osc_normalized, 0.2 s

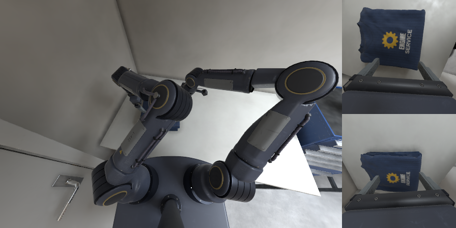R 474 -56 1043, 16 22 -96, -99 2 -16, 110. L 476 157 1043, 14 -23 -96, -99 2 -15, 109. Base. Head 0 57. Camera 43 -1 1587, 54 0 -84, 0 -100 0

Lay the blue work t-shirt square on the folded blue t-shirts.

[-0.171, -0.067, 0.045, -0.006, 0.021, -0.003, -1.00, -0.170, -0.077, 0.042, 0.002, 0.010, 0.015, -0.98, 0.000, 0.000, 0.000, 0.000, 0.000]
